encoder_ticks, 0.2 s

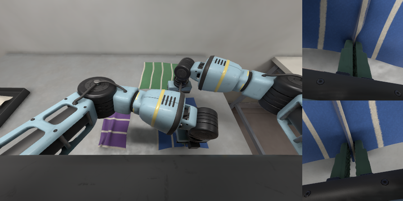R joints 103 28 -92 86 79 -82 -122, 542 -141 816, -1 0 -100, -1 100 0, 10. L joints 101 -13 -99 93 75 -85 109, 301 -150 818, 0 0 -100, 1 -100 0, 3. Torso joints 414. Base. Head 0 55. Camera 182 0 1309, 57 0 -82, 0 -100 0
3219,2371,1004,3024,2952,1120,659,10,3199,1902,918,3111,2901,1079,3284,3,414,0,0,2048,2047,2674

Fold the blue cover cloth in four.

3231,2375,1011,3035,2961,1105,652,6,3208,1898,933,3116,2913,1060,3299,5,414,0,0,2048,2048,2673
